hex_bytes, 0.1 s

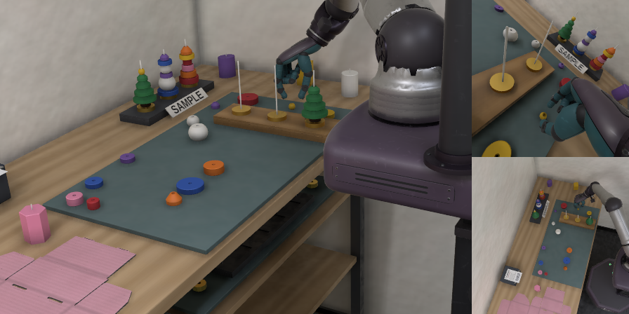R 96 614 1698, -4 98 -17, -97 0 22, 13, tips 15 27 124, 15 67 125, 7 43 74, -9 40 66, -21 39 59. Base. Camera 1504, -3 41 91, 100 7 0

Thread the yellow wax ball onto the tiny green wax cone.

7EC80E83F800800800E287FE8297FF7F87D47FE800800800800800800800800800800800800
